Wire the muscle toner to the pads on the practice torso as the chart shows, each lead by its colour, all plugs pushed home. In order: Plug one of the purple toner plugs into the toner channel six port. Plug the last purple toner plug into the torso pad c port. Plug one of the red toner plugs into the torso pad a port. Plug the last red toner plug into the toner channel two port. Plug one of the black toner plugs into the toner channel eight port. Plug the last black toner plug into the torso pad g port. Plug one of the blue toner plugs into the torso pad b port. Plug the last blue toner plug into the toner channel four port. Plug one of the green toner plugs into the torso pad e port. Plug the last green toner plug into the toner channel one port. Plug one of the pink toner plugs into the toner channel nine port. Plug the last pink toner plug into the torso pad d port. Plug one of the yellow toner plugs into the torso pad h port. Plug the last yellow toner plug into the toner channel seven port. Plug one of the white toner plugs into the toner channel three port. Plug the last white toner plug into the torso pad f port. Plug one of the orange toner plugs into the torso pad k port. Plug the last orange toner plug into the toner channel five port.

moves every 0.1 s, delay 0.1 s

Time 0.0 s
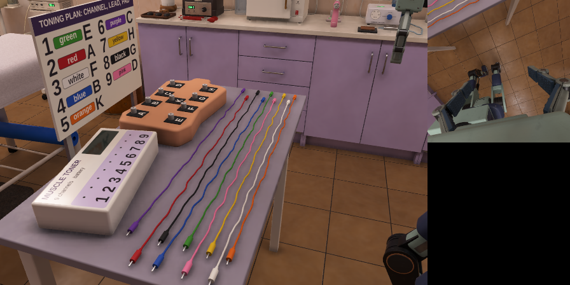C529 R621572501499600501543500590138e652458431

hold
B504498500
B514494500
B528488500
B540482500
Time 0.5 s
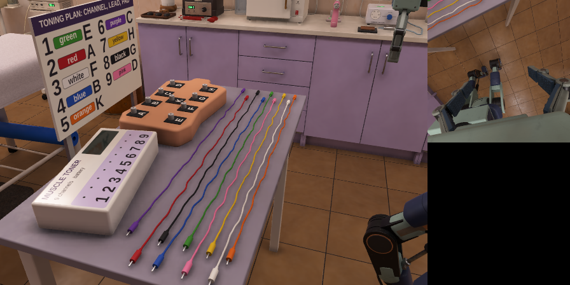C529 R618572503499600501543499590138e651458433

B549478500
B553476500
B553477500
B547479500
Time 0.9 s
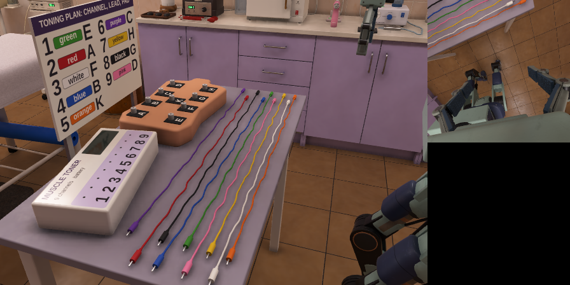C529 R603572522499600501543500590138e637458450

B539483500
B527488500
B513494500
hold
